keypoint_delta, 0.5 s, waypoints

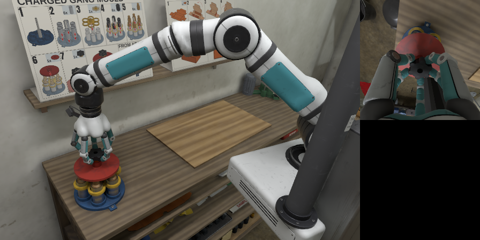R -232 554 679, 0 100 0, 100 0 5, 44, tips 0 -32 147, 26 -7 146, 16 21 146, -17 26 147, -31 -10 147. Base. Camera 723, 4 52 86, 100 -7 0

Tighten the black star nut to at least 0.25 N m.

R499499501492501497508500502t500494499i506498499m503504499r497504500l495499499 B500500500
